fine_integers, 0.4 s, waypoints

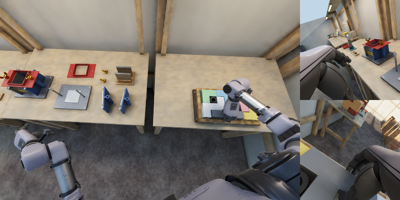R 180 -555 82, -2 -4 -100, -87 49 -1, 43, tips 15 15 124, 23 73 126, 5 73 126, -12 43 56, -28 41 51. L 536 423 233, 45 1 -89, -61 -72 -32, 96, tips 15 12 123, 26 -105 124, 5 -106 125, -16 -106 122, -40 -102 103. Base. Camera 210 -25 877, 32 -16 -93, -45 -89 0
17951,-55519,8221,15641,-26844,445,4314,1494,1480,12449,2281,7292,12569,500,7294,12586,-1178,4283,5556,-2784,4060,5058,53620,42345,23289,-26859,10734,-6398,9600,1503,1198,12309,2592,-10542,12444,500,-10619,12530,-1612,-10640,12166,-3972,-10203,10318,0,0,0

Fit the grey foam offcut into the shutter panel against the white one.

17928,-55489,8099,15635,-26843,443,4470,1500,1373,12449,2282,7403,12568,500,7398,12586,-1158,4203,5630,-2765,4070,5059,53614,42351,23291,-26859,10735,-6398,9600,1500,1195,12310,2592,-10540,12445,500,-10616,12531,-1612,-10640,12165,-3972,-10202,10319,-1,-1,-1
